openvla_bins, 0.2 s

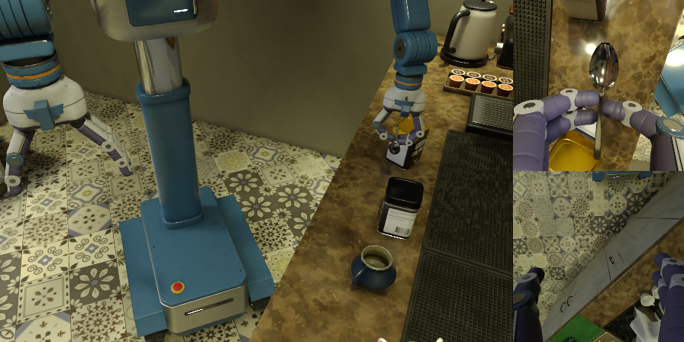R -260 3 605, 0 77 63, 94 -22 26, 126, tips 0 -75 146, 12 74 147, -12 74 147. L 344 -71 1060, 1 84 55, -95 -17 26, 2, tips 0 12 129, 12 -7 131, -12 -8 130. Camera 1547, 0 -78 -63

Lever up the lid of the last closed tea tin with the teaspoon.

128 128 128 128 128 128 255 128 128 128 128 128 128 128 128 128 134 115 131 131 94 99 0 128 128 128 128 128 128 128 128 128
